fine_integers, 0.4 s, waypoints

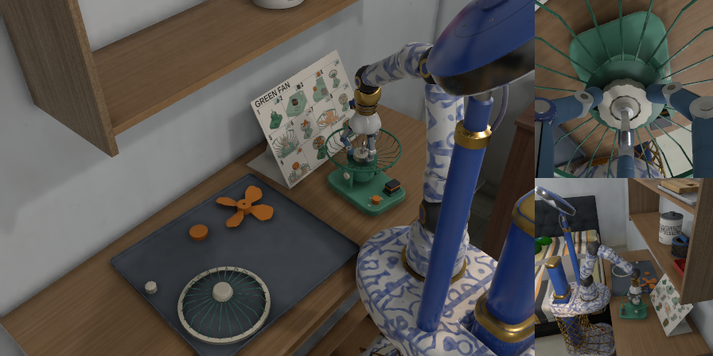R 451 -113 138, 0 0 -100, -75 -67 0, 49, tips 0 -32 146, 31 15 146, -25 18 146. Base. Camera -500 849 1190, 64 -41 -65, -58 -82 -4
45076,-11256,13760,28676,-12824,-37,4870,0,-3196,14570,3068,1533,14557,-2521,1769,14584,0,0,0

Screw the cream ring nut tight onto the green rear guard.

45006,-11201,13923,28601,-13062,-64,3351,0,-1026,13693,-495,844,13058,-333,-639,13185,3,14,1
